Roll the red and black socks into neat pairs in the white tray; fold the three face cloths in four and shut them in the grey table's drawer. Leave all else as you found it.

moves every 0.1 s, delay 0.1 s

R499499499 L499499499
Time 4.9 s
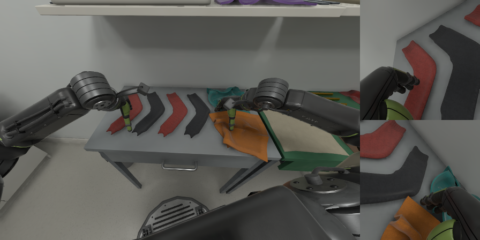C548 R549596339500600499471501596096t515488623i521606624m504606625r487607622l472604602e624560283 L451587331500600500529500404096t515512623i521394624m504394625r487393622l472396602e392563275 E483548

E490497
E466491
E433482
E400473
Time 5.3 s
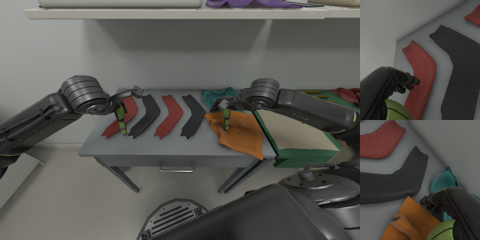C546 R536597343500600499460501592096t515488623i521606624m504606625r487607622l472604602e617561297 L440587324500600500540500408096t515512623i521394624m504394625r487393622l472396602e388563262 E477546

E378467
E371465
E381468
E407475
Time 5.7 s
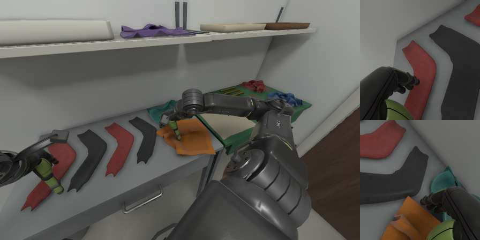C538 R474600344501600499419501559096t515488623i521606624m504606625r487607622l472604602e568564344 L401590279500600500581500441096t515512623i521394624m504394625r487393622l472396602e387566199 E446538

E443484
hold
hold
hold
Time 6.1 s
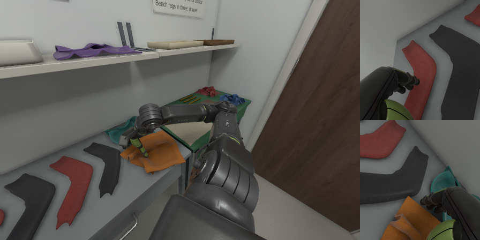C535 R452601336501600500409501542096t515488623i521606624m504606625r487607622l472604602e544565354 L393591258500600500591500457096t515512623i521394624m504394625r487393622l472396602e395568177 E435535

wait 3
E501500
E512500
E532499
E559498
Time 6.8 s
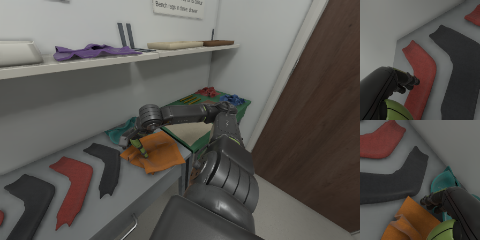C535 R457601338501600499411501546096t515488623i521606624m504606625r487607622l472604602e550565352 L394591262500600500589500454096t515512623i521394624m504394625r487393622l472396602e393568181 E438535

E587496
E613495
E636494
E654493
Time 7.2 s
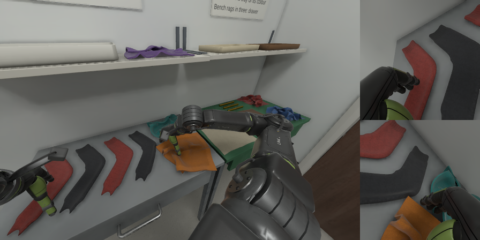C533 R508602346500600499439501579096t515488623i521606624m504606625r487607622l472604602e598566320 L419592304500600500561500421096t515512623i521394624m504394625r487393622l472396602e384568231 E463534

E666493
E671492
E671493
E665493
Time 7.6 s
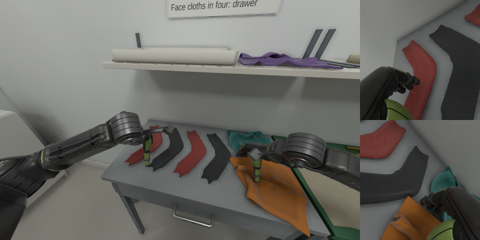C532 R585602312500600499507501600096t515488623i521606624m504606625r487607622l472604602e635566233 L490593339500600500493500400096t515512623i521394624m504394625r487393622l472396602e416569308 E504532

E652493
E634494
E610495
E583497
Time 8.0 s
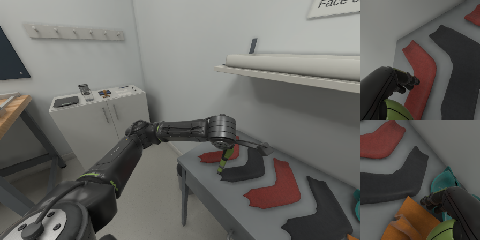C530 R618603249499600499563501578096t515488623i521606624m504606625r487607622l472604602e614567155 L557593325500600500437500423096t515512623i521394624m504394625r487393622l472396602e478569343 E539530

E553498
hold
hold
hold
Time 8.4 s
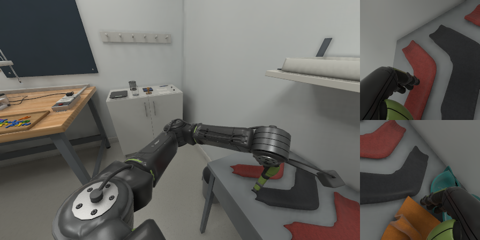C530 R620603227499600500576501565096t515488623i521606624m504606625r487607622l472604602e599567136 L573593314500600500424500435096t515512623i521394624m504394625r487393622l472396602e499570345 E550530

hold
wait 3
E492497
E470489
E438479
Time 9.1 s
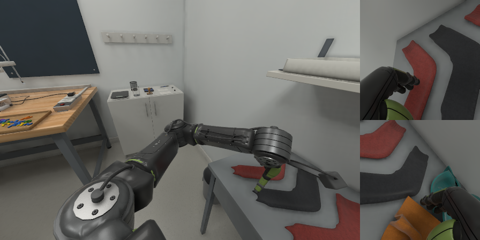C529 R620603231499600500574501568096t515488623i521606624m504606625r487607622l472604602e602568139 L571594316500600500426500433096t515512623i521394624m504394625r487393622l472396602e495570345 E548529

E405468
E378459
E361453
E355451
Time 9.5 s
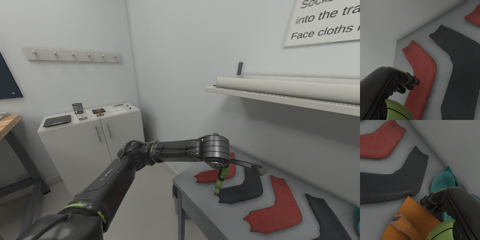C520 R605607283500600499535501594096t515488623i521606624m504606625r487607622l472604602e631571193 L523597337500600500464500407096t515512623i521394624m504394625r487393622l472396602e442574329 E521520

E362453
E381460
E411470
E447482
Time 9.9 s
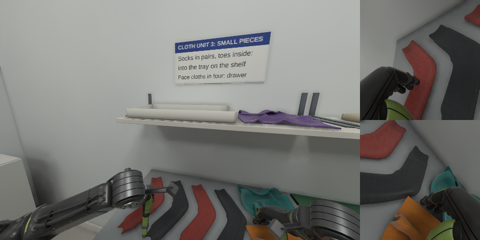C509 R561611329500600499482501598096t515488623i521606624m504606625r487607622l472604602e630575264 L463602332500600500518500402096t515512623i521394624m504394625r487393622l472396602e398578284 E490510

hold
hold
hold
hold
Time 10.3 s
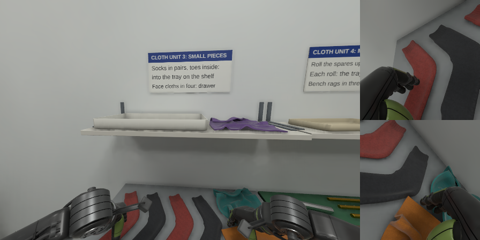C508 R552612334500600499474501596096t515488623i521606624m504606625r487607622l472604602e626576276 L454602328500600500526500403096t515512623i521394624m504394625r487393622l472396602e394579274 E485508

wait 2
E500502
E501518
E504547
E506581
E508607
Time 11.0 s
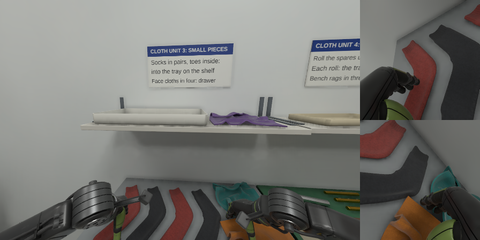C514 R553610333500600499474501597096t515488623i521606624m504606625r487607622l472604602e626574274 L455600329500600500525500403096t515512623i521394624m504394625r487393622l472396602e394576275 E485514

E509617
E508608
E506582
hold
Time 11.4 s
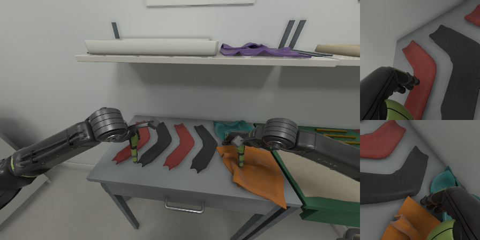C541 R557599334500600499478501598096t515488623i521606624m504606625r487607622l472604602e628563272 L459589333500600500522500402096t515512623i521394624m504394625r487393622l472396602e396565282 E487541

hold
hold
hold
hold
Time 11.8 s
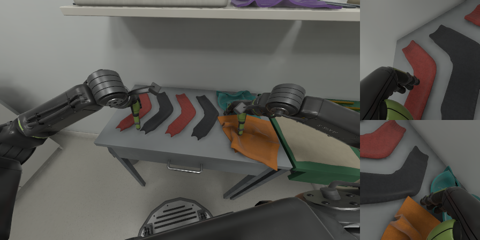C548 R558596335500600499479501598096t515488623i521606624m504606625r487607622l472604602e628561273 L459587335500600500521500402096t515512623i521394624m504394625r487393622l472396602e396563284 E488548

hold
hold
R499490498
R499481496
R499474495
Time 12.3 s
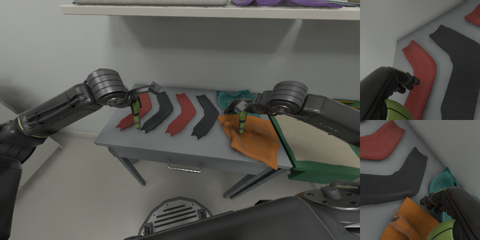C548 R558591334500600499479501598096t515488623i521606624m504606625r487607622l472604602e628560273 L459587335500600500521500402096t515512623i521394624m504394625r487393622l472396602e396563284 E488548

R499471494
R499468494
R498467494
R498467494
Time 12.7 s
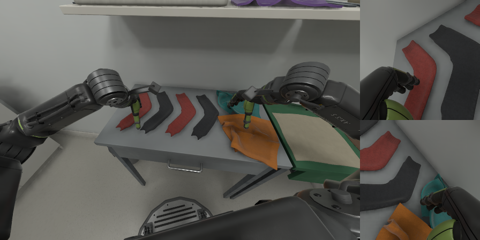C548 R557580332500600499479501598096t515488623i521606624m504606625r487607622l472604602e626562278 L459587335500600500521500402096t515512623i521394624m504394625r487393622l472396602e396563284 E488548

R499469494
R499473494e493496515
R499479495e496493510
R499488497e498494505
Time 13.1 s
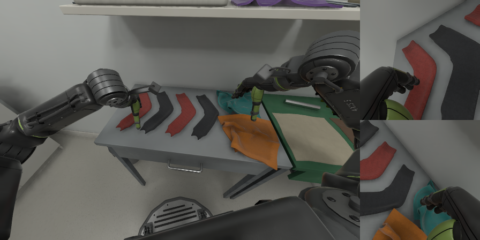C548 R557568330500600499479501598096t515488623i521606624m504606625r487607622l472604602e623561285 L460587335500600500521500402096t515512623i521394624m504394625r487393622l472396602e396563284 E488548

hold
R499498499
hold
B500500499
B500504492
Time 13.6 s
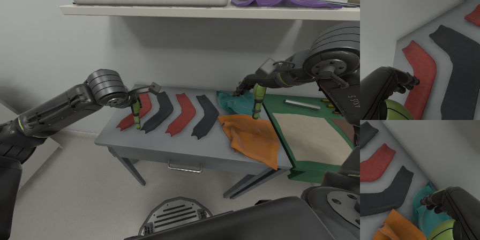C548 R557568330500600499479501598096t515488623i521606624m504606625r487607622l472604602e622561285 L460587335500600500521500402096t515512623i521394624m504394625r487393622l472396602e396563284 E488548

B501510479
B502517464
B503523452
B504528441
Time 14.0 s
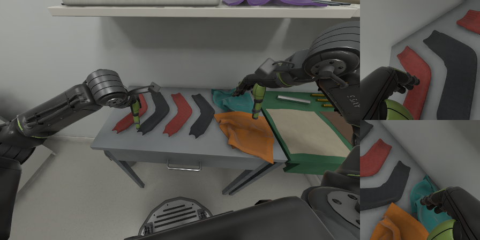C548 R557568330500600499479501598096t515488623i521606624m504606625r487607622l472604602e622561286 L459587334500600500521500402096t515512623i521394624m504394625r487393622l472396602e395563283 E488548

B505531433
B506533428
B506534428
B505533429
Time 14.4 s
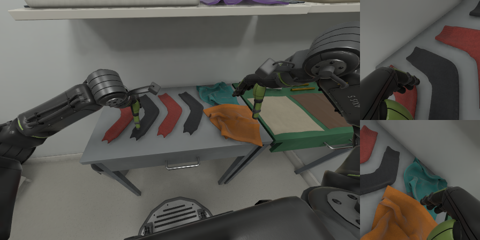C548 R557568330500600499479501598096t515488623i521606624m504606625r487607622l472604602e622561286 L459587335500600500521500402096t515512623i521394624m504394625r487393622l472396602e396563284 E488548

B504531434
B504527443
B503521454
B502515467
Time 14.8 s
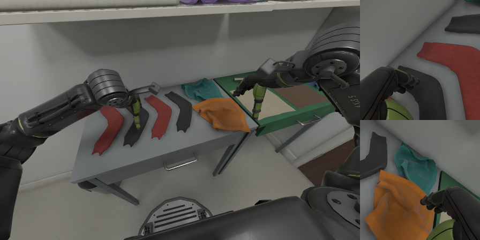C548 R557567330500600499479501598096t515488623i521606624m504606625r487607622l472604602e623561286 L460587335500600500521500402096t515512623i521394624m504394625r487393622l472396602e397563284 E488548

R501500500 B501508482
hold
hold
hold
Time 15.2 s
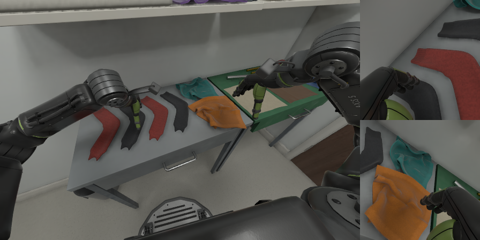C548 R557568330500600499479501598096t515488623i521606624m504606625r487607622l472604602e622561285 L459587335500600500521500402096t515512623i521394624m504394625r487393622l472396602e396563284 E488548

hold
hold
L498500505500504500500t500499500r500501500
L499500512500508500500r500502500l500501501
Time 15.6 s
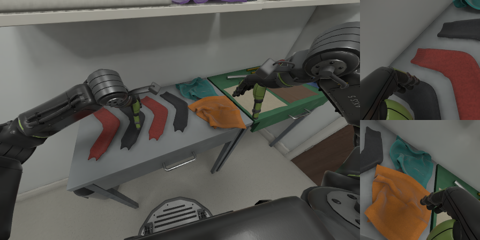C548 R557568330500600499479501598096t515488623i521606624m504606625r487607622l472604602e622561285 L459587336500600500519500402096t515512623i521394624m504394625r487393622l472396602e396563284 E488548

L499501516500511500500t500494502i500503501m500502500
L499501518501513500500t500499501m500503500r500502500l500502501
L498501520501514499500i500502501
L498501523501515499500t500499500m500500501r500502500l500501501
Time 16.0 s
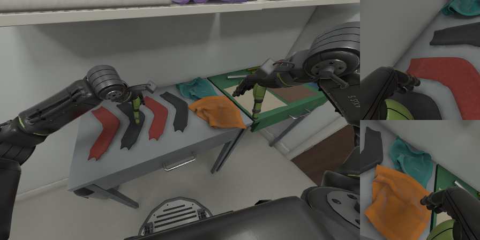C548 R557568330500600499479501598096t515488623i521606624m504606625r487607622l472604602e622561285 L459588345500600500497500400096t515510624i521397625m504396625r488396622l472398603e395564283 E488548

L498501524500516500500t500499500i500501500m500502500
L498502525500517500500t500497501i500502500m500503500r500502500l500501501
L498502525501517500500t500492503i500502501m500502500r500502500
L498502525501518500500t500498500i500499499m500503500r500503500l500502501
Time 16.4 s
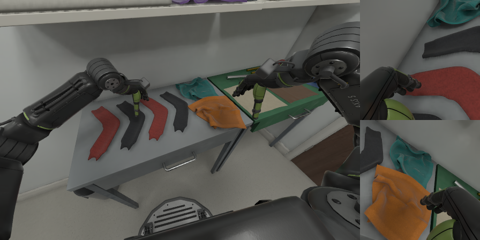C548 R557568330500600499479501598096t515488623i521606624m504606625r487607622l472604602e622561285 L459589356500600499472499404089t515504625i521402627m504398626r488398622l472399604e397564284 E488548

L498501525501518499500t500494501i500498499m500502500
L498501525501517499500t500483502i500506501m500506500r500502500l500502501
L499502524501516500500t500499500i500501500m500501500
L499501523501516500500t500493500i500505501m500502500r500502500l500501501
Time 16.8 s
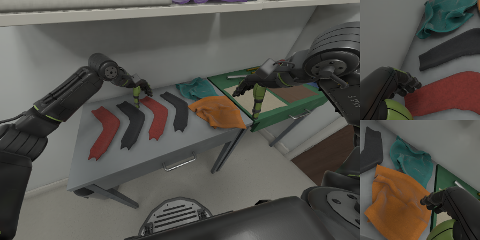C548 R557568330500600499479501598096t515488623i521606624m504606625r487607622l472604602e622561285 L459590366500600500451500413075t515494627i521404627m504403626r488401622l472401605e402564288 E488548

L498501521501515500500t500510498i500498499
L498501519501514500500t500499500i500501500m500503500r500502500l500502501
L499501516500512500500t500507499i500499499m500501500
L499500513500509500500t500496500i500501500m500501500
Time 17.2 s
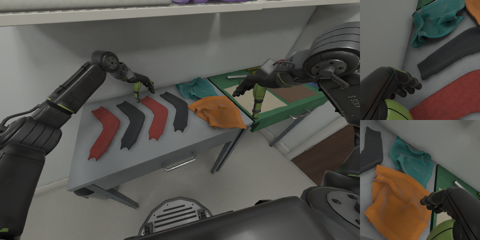C548 R557568330500600499479501598096t515488623i521606624m504606625r487607622l472604602e622561285 L458591375501600499433500426080t515499626i521405626m504404626r488403621l472403606e410563292 E488548

L499500507501505500500t500486500i500505501m500503500
L499499502501502500500t500504499i500498500m500499500
Lt500508499i500498499m500499500
hold
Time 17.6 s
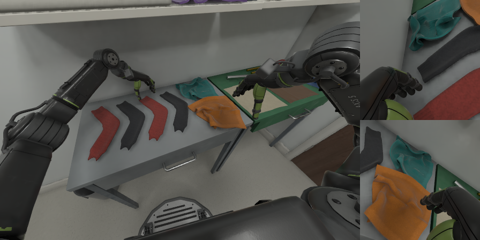C548 R557568329500600499479501598096t515488623i521606624m504606625r487607622l472604602e622561285 L458592377501600500431500428079t515499625i521404626m504404626r488403621l472403606e412562294 E488548

hold
hold
L499498498
hold
L498498499
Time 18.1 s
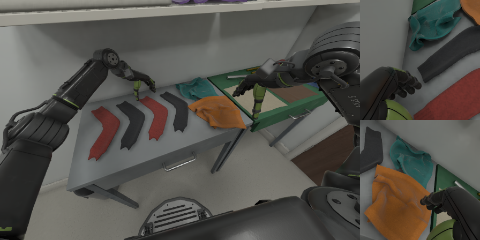C548 R557568330500600499479501598096t515488623i521606624m504606625r487607622l472604602e622561285 L458591377500600500431500428084t515503625i521404625m504404626r488403621l472403606e412562294 E488548

hold
hold
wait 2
R497499498500499501500
R493500497499498502500
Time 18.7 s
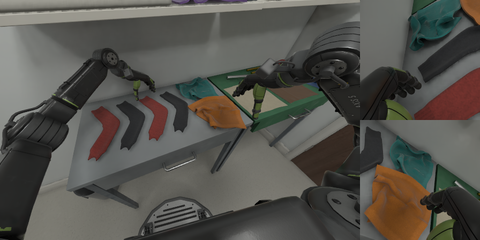C548 R557568329500600499478501598096t515488623i521606624m504606625r487607622l472604602e622561285 L458591377500600500431500428084t515503625i521404625m504404626r488403621l472403606e412562294 E488548

R489502496498496504500
R484503496497495505500e500500501
R480503494497494507500e499500501
R475503491496492509500e498501502
